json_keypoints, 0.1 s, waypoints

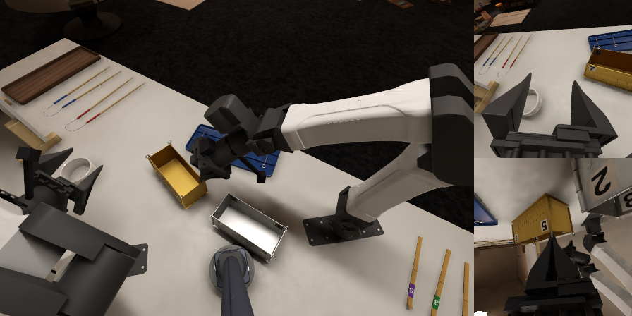R 212 40 888, 4 76 -65, -100 5 0, 1. L 264 312 950, 84 -34 -43, -51 -78 -37, 75. Camera -75 -1 1394, 55 -8 -83, -15 -99 0
{"right": {"points": [207.6, -51.3, 965.4, 222.6, 39.4, 887.6, 201.2, 40.4, 887.5]}, "left": {"points": [164.0, 352.4, 1001.5, 240.3, 274.6, 932.3, 288.4, 348.5, 967.5]}}

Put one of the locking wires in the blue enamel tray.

{"right": {"points": [206.4, -50.7, 979.0, 221.1, 39.7, 900.8, 201.1, 40.7, 900.7]}, "left": {"points": [164.1, 352.3, 1001.6, 240.4, 274.5, 932.3, 288.6, 348.4, 967.6]}}
